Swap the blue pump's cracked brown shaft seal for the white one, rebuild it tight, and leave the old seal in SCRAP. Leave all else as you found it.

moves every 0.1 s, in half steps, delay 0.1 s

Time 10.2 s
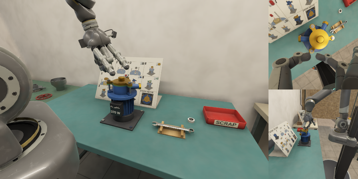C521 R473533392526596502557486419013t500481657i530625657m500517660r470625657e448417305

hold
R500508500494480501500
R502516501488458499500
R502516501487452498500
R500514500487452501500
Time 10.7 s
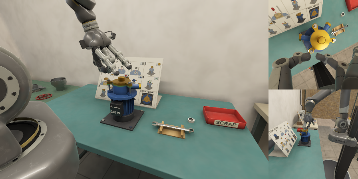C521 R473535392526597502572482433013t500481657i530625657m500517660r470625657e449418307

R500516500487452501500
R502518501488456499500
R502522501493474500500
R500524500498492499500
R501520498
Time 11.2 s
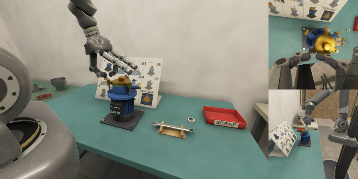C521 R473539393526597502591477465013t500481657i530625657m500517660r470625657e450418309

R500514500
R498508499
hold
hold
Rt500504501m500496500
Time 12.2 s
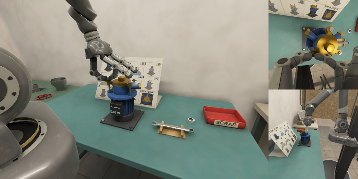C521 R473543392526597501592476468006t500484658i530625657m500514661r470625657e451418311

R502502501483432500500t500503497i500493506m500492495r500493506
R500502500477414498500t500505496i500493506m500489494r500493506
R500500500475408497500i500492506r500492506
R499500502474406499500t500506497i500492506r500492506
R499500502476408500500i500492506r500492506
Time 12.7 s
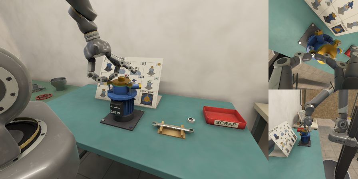C521 R473543393526597502587476544006t500484658i530617663m500513660r470617663e451419311

R499500502477408498500i500492505r500492505
R499500502475406497500i500492505r500492505
R499502502474408499500i500492505r500492505
R499502502474408499500i500492505r500492505
R499502502475408497500i500492505r500492505
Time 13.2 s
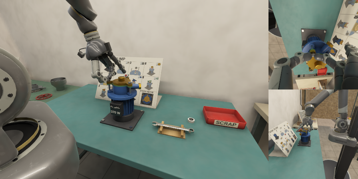C521 R473543393526597502525492596006t500484658i530606671m500513660r470606671e452419311

R497502500475408497500
R498502499474406499500
R500502500474408499500
R500502500474408499500i500500499m500492497r500500499
R500502500474406499500
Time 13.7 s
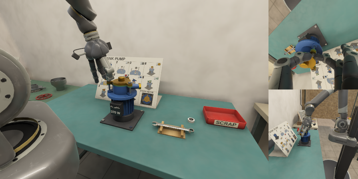C521 R472543393526597502440515578005t500483659i530598676m500512659r470598676e452419311

R500502500476408500500t500507495i500499500r500499500
R500502500477408498500i500497501r500497501
R500502500475406497500
R500502500475406497500
R500502500474408499500
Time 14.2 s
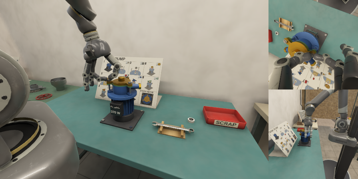C521 R472543392526597502404526486005t500483659i530595676m500511659r470595676e452418311

R500502500474408499500
R502502501475408497500
R500502500477410498500
R500502500477412498500
R499502502483438500500
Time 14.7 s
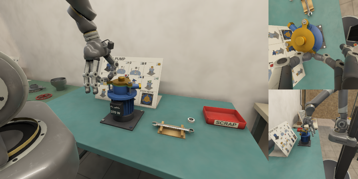C521 R473542392526597502453514413005t500483658i530595676m500512660r470595676e453418310

R499502502493476500500
R497502500498496499500
hold
Rm500493496
Rt500503498m500497498
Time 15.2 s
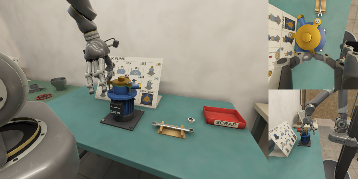C521 R473542392526597502472509404006t500484658i530595676m500513660r470595676e453418310

Rt500499500m500501500
Rt500498500m500502500
R498502499500502500500t500496500m500503500
R500500500504518501500m500503500
R502500501512538501500i500502499m500503500r500502499
R500500500516560501500t500499500i500515492r500515492
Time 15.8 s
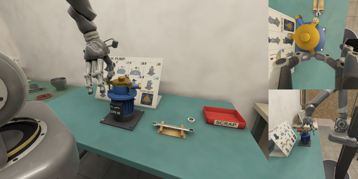C521 R472543392526597502462512408012t500480658i530595676m500516660r470595676e453419311

R498500499520580502500t500501500i500517491r500517491
R500500500523590502500i500516490r500516490
R500500500524592500500i500515490r500515489
R499500502524592500500i500513490r500513490
R502500501525590503500r500509494
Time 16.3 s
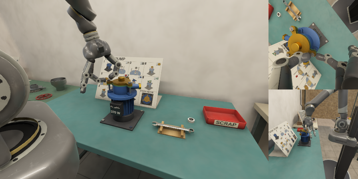C521 R472543392526596502409525467013t500481658i530618663m500517660r470617663e452419311

R502500501525590503500i500504497r500505496
R500500500523590502500i500505496
R499500502523590502500i500504496
R499500502524590500500r500501499
R500500500524590500500i500501499
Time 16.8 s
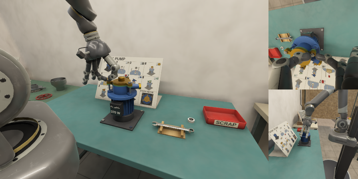C521 R472543393526597501419521555013t500481658i530623658m500517660r470624657e452419311

R500500500525590503500i500504496
R503498500525590503500
R503498500525590503500i500504496
R502500501523590502500
R502500501523590502500
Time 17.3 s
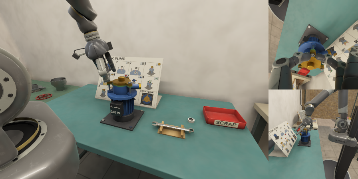C521 R473543393526597502493500600013t500481658i530622659m500517660r470625657e451418311

R500500500526590501500
R500500497526590501500
R501500498523590502500
R503500500523590502500
R501500498523590502500
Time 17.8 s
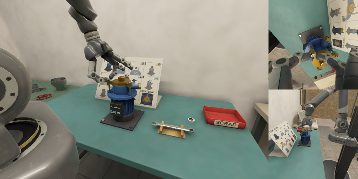C521 R473543393526597501573480566013t500481658i530622659m500517660r470625657e451419311

R500498497526590501500
R500500500526590501500
R500500500523590502500
R500500500523590502500
R500500497525590503500
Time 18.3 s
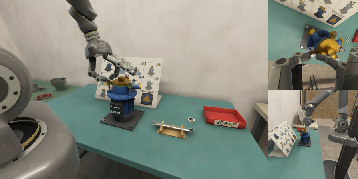C521 R473543393526597501595475480013t500481658i530622659m500517660r470625657e450418311

R500500497526590501500
R500500500520572499500
R500500500509536501500
hold
hold
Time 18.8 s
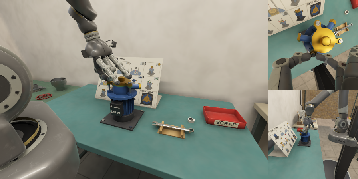C521 R473543392525597502565484426013t500481658i530622659m500517660r470625657e450418311

Rt500505500i500503498m500495500
hold
Rm500495500
R500500500498496499500t500499500m500498500
R500500500494478498500t500501499i500499501m500496498r500499501
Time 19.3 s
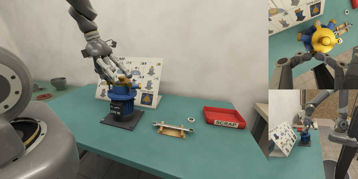C521 R473542392526597502566484427006t500484658i530624657m500514661r470625657e450418311

R500502500488456499500t500502498i500494505m500495497r500494505
R502502501483432500500t500503498i500493506m500494497r500493506
R502500501477416498500t500504498i500492506r500492506
R502500501475410497500i500492506m500493496r500492506
R500500503477410498500i500492506m500492496r500492506
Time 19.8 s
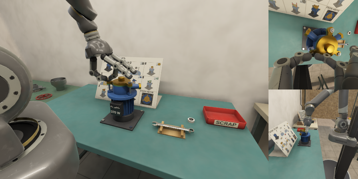C521 R473542392526597502596474488006t500484658i530615664m500513660r470616664e450418311

R499500502477410498500t500505498i500492505r500492505
R499500502476410500500t500505497i500492505m500491495r500492505
R499500502474410499500t500506497i500492505m500490494r500492505
R499500502475410497500i500492505m500489494r500492505
R499502502477410498500i500492505r500492505
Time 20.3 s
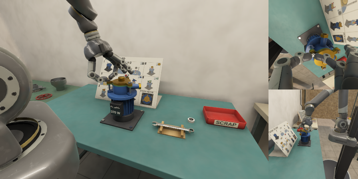C521 R473542393526597502567481571006t500484658i530603672m500513660r470604672e451418311

R499502502476410500500i500494503r500492504
R499502502476410500500
R499502502475410497500
R497502500475410497500i500497501m500491495r500498501
R497502500477410498500
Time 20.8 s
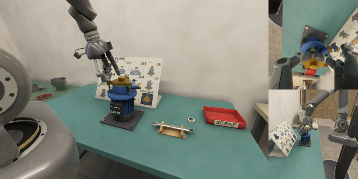C521 R473542393526597502495500600005t500483658i530597675m500512660r470596676e451418311

R497502500476408500500
R498502499474408499500
R498502499475410497500
R498502499475410497500
R500502500477410498500m500492497
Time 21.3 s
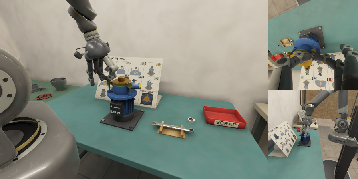C521 R472542393526597502415522548005t500483659i530595676m500512659r470595676e451418311

R500502500477410498500
R500502500475410497500
R500502500475410497500
R500502500474410499500
R500502500474410499500
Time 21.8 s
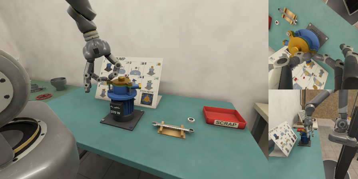C521 R472542392526597502412524460005t500483659i530595676m500512659r470595676e452418311

R500502500477408498500
R500502500477408498500t500508495m500493497e510500500
R500502500475412497500
R500502500483438500500
R500502500493476500500
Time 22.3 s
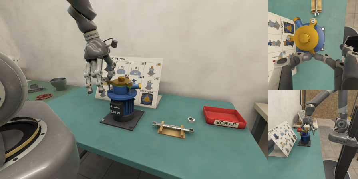C521 R473542392526597502466511407005t500484658i530595676m500513660r470595676e453418310

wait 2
Rt500505497m500494497
Rt500501499m500498499
Rt500499500m500501500
R498502499502504501500t500497500m500503500
R497502500507522500500t500496500m500504500
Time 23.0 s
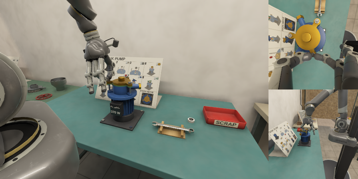C521 R472542392526597502470510405007t500483658i530595676m500513660r470595676e453418310

R500502500512546501500
R500500500518568503500t500499500i500511494m500502500r500511494
R500500500523584502500i500519489r500518490
R500500500524590500500i500520488r500520488
R499500502523592502500i500518488r500517488
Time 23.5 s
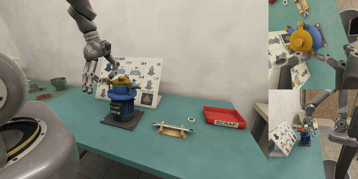C521 R472543392526597502423522440013t500480658i530608669m500517660r470608670e453418310

R499500502523592502500i500511492r500512490
R502500501523590502500i500508494r500508493
R500500500525590503500r500505496
R500500500526590501500i500503498r500503498
R500498500524590500500
